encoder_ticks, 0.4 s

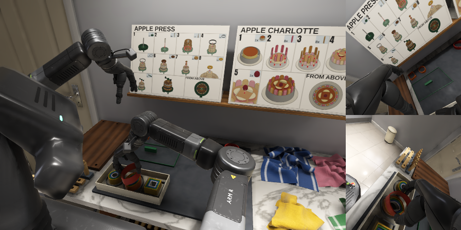R joints 88 8 -80 86 91 -71 -15, 431 110 951, 0 -15 -99, 0 99 -15, 60, tips 14 10 124, 24 85 125, 6 85 125, -10 43 55, -22 42 51. L joints 112 32 -71 84 74 -97 49, 554 153 1205, 0 0 -100, -100 0 0, 96, tips 15 12 123, 23 -106 124, 6 -106 125, -10 -40 66, -21 -39 60. Torso joints 269. Base. Camera -76 -231 1505, 83 27 -48, 30 -95 -2
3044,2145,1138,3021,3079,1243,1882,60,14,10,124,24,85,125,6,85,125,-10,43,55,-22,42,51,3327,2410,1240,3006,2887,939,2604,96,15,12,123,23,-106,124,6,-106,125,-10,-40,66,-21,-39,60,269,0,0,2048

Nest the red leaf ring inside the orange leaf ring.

3041,2143,1135,3019,3075,1245,1881,45,15,27,122,24,75,124,6,76,124,-10,43,56,-21,42,51,3327,2410,1240,3006,2887,939,2604,96,15,12,123,23,-106,124,6,-106,125,-10,-41,66,-21,-39,59,269,0,0,2048
